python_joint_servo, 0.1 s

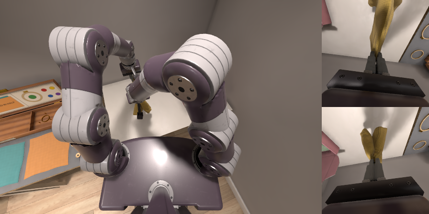R joints -54 29 -11 129 117 -19 -86, 359 118 1084, 46 14 -88, -31 95 -1, 4. L joints -6 19 21 93 -5 39 27, 495 159 1082, 15 3 -99, -30 95 -1, 8. Torso joints 790. Base. Head 0 62. Camera 6 5 1646, 47 0 -88, 0 -100 0
right.servo_j([-0.946, 0.513, -0.188, 2.250, 2.050, -0.332, -1.505])
right.gripper.move(0.004)
left.servo_j([-0.101, 0.335, 0.363, 1.620, -0.083, 0.679, 0.464])
left.gripper.move(0.008)
torso.move(0.790)
base.move(0.000, 0.000, 0.000)
head.move(-0.002, 1.081)

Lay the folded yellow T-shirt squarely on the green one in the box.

right.servo_j([-0.935, 0.503, -0.186, 2.264, 2.030, -0.321, -1.493])
right.gripper.move(0.000)
left.servo_j([-0.114, 0.339, 0.361, 1.614, -0.091, 0.684, 0.484])
left.gripper.move(0.005)
base.move(0.004, -0.023, 0.007)
